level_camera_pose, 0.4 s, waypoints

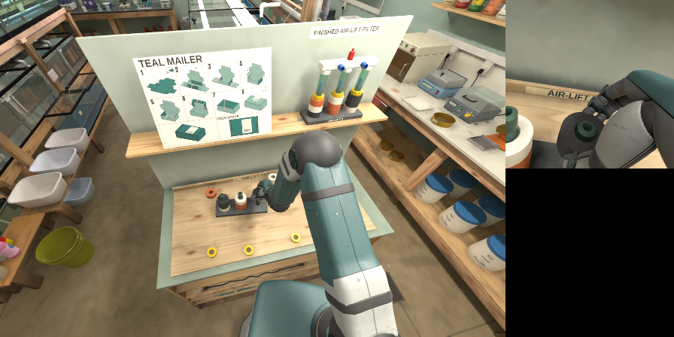R 26 796 525, -40 90 17, 21 -9 97, 48, tips 16 15 125, 22 78 125, 4 78 125. Base. Head 14 49. Camera 1808, 0 76 65, 100 0 0
R507699381460590517521491597048t500500500i500500500m500500500 B500500500 E500500

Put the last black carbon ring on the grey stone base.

R507717381460590517521491597033t503535490i499475494m501487497
